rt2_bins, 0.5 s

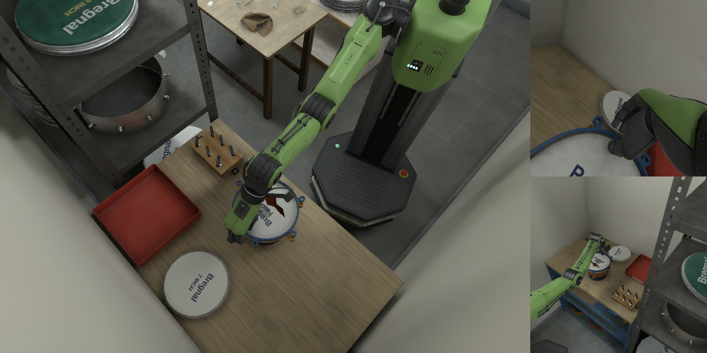R 763 -250 148, 0 0 -100, 98 -20 0, 22, tips 15 28 124, 24 66 126, 6 65 125, -10 40 66. Base. Camera 1024 -56 1116, -41 -21 -89, -46 89 0

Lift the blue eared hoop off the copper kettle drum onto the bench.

0 128 127 126 128 128 128 222 128 131 128 128 122 128 128 124 128 128 128 128 128 128 128
